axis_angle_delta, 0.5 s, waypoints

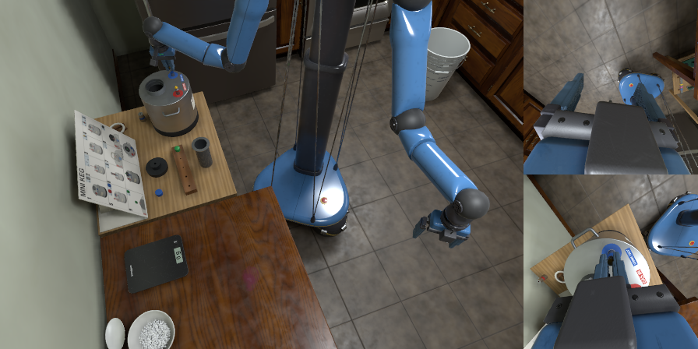R 46 -642 259, -18 -5 -98, -28 96 0, 11. L 525 472 273, 0 0 -100, 0 -100 0, 94. Base. Camera 1033 118 1250, -50 -18 -85, -30 95 -3

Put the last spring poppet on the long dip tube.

right position: 0.0 0.0 -1.0; rotation: -0.72 0.53 0.44 0.6; gripper: 0.0
left position: 0.0 0.0 0.0
base: 0.0 0.0 0.0
